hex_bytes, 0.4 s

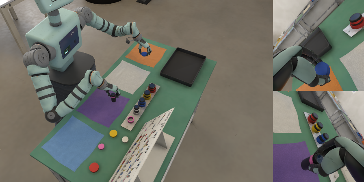R -144 1007 829, 0 100 0, 100 0 7, 22, tips 12 21 104, 17 56 105, 2 56 105. L 53 977 1184, 0 100 0, -95 0 33, 33, tips 13 -16 104, 18 -60 105, 4 -62 105. Base. Camera 1103, 0 76 65, 100 0 0

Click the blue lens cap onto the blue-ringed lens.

800800800800800800E9D800800800800800800800800800800800800800800800C948008008008008008008008008008008018D6
